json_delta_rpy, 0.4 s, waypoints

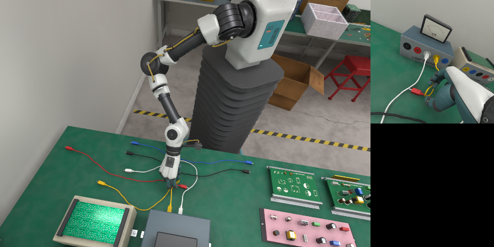R 304 -490 50, 19 12 -97, 70 -71 5, 28, tips 15 25 124, 24 68 125, 6 68 125, -10 40 66, -22 39 59. Base. Camera 588 -650 870, -53 32 -78, 42 90 8

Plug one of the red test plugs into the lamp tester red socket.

{"arm": {"position": {"x": -28.8, "y": -37.0, "z": -23.5}, "rotation": {"roll": 0.1, "pitch": -0.1, "yaw": -6.8}, "grip": 0.30, "thumb": {"thumb_x": 0.0, "thumb_y": 0.2, "thumb_z": 0.0}, "index": {"index_x": 1.0, "index_y": 1.0, "index_z": 1.0}, "middle": {"middle_x": 1.0, "middle_y": 1.0, "middle_z": 1.0}, "ring": {"ring_x": -0.1, "ring_y": 0.0, "ring_z": 0.1}, "little": {"little_x": 0.5, "little_y": -0.1, "little_z": -0.3}}}
